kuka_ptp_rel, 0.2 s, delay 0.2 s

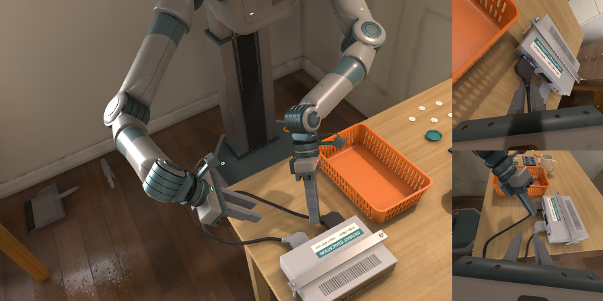R joints 45 53 -27 74 -83 89 -68, 662 -426 127, 17 63 -75, 97 -26 0, 30. L joints 67 -14 -85 59 -143 64 126, 715 -277 36, 53 -25 -81, 56 -62 55, 14. Torso joints 715. Camera 1153 -653 914, -65 25 -72, 49 86 -14

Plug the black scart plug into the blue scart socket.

R: PTP_REL {A1 0.12, A2 -0.12, A3 -0.08, A4 -0.12, A5 -0.08, A6 0.03, A7 -0.01}
L: PTP_REL {A1 0.03, A2 0.33, A3 0.14, A4 0.02, A5 0.46, A6 -0.45, A7 -0.87}
L: GRIP(0.0)
